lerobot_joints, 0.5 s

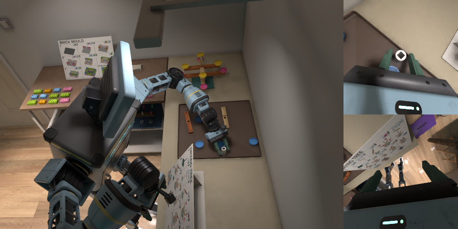R joints 143 42 -87 104 -63 106 -114, 431 -199 403, 0 0 -100, 0 -100 0, 110. L joints 61 67 -58 105 -107 34 -9, 533 306 40, 53 -45 -72, -64 -77 0, 43. Torso joints 429. Base. Camera 727 -471 1274, -35 56 -75, 91 39 -12
{"right_j1.pos": 143.2, "right_j2.pos": 42.5, "right_j3.pos": -86.7, "right_j4.pos": 104.2, "right_j5.pos": -62.9, "right_j6.pos": 106.0, "right_j7.pos": -113.7, "right_grip.pos": 100, "left_j1.pos": 61.0, "left_j2.pos": 66.6, "left_j3.pos": -58.2, "left_j4.pos": 104.8, "left_j5.pos": -107.1, "left_j6.pos": 33.6, "left_j7.pos": -8.6, "left_grip.pos": 39, "t1.pos": 428.7, "forward.pos": 0.0, "left.pos": 0.0, "turn_left.pos": 0.0}

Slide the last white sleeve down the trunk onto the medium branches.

{"right_j1.pos": 143.2, "right_j2.pos": 42.5, "right_j3.pos": -86.7, "right_j4.pos": 104.2, "right_j5.pos": -62.9, "right_j6.pos": 106.0, "right_j7.pos": -113.7, "right_grip.pos": 100, "left_j1.pos": 61.1, "left_j2.pos": 66.7, "left_j3.pos": -58.1, "left_j4.pos": 104.9, "left_j5.pos": -107.1, "left_j6.pos": 33.7, "left_j7.pos": -8.5, "left_grip.pos": 14, "t1.pos": 428.7, "forward.pos": 0.0, "left.pos": 0.0, "turn_left.pos": 0.0}
